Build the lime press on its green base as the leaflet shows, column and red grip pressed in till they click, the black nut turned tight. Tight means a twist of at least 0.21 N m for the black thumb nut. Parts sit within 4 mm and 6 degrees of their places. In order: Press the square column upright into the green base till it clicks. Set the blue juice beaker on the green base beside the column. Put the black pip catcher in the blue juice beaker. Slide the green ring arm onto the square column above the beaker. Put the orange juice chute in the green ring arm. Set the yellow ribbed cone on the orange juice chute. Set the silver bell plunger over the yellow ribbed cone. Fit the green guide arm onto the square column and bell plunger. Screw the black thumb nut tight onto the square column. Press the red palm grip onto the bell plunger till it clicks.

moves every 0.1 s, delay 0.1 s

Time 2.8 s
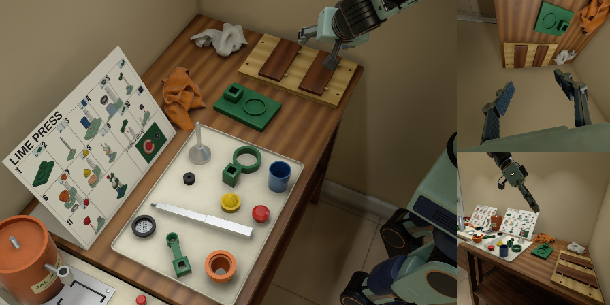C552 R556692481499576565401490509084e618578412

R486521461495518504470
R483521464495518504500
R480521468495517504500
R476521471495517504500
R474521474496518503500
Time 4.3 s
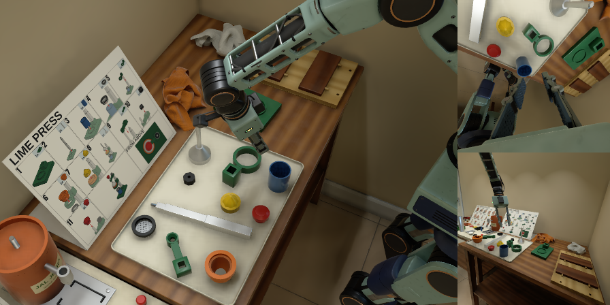C552 R515725435532591527462486592040e563609412

R470520478496518505500
R469521478496518504500
R468521479496518504500
R468520480496518505500
R468520480495518505500
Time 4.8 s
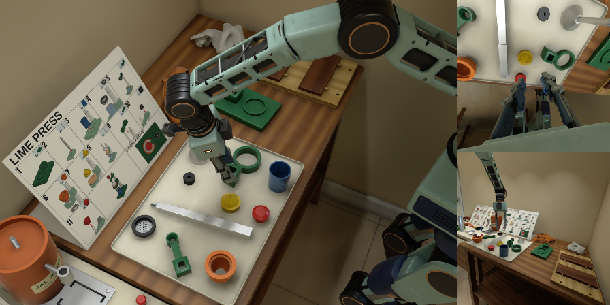C552 R498737424531594510496491600040e552625413

R468520481495518505500
R468522482496518505500
R471523484497516504500
R482523489498510503500
R494522495499504502500
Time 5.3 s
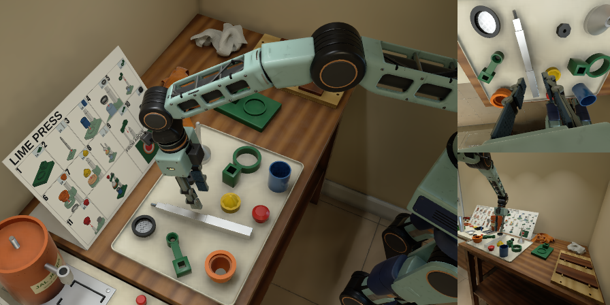C552 R481749413525597494530498595040e544645414

R499513498
R500505500
hold
hold
R501508500
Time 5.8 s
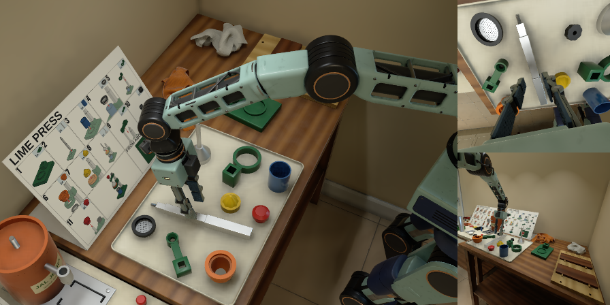C552 R479755412523597492533500594040e543649414

R503518500
R504523500
R504522500
R504521500
R503518500
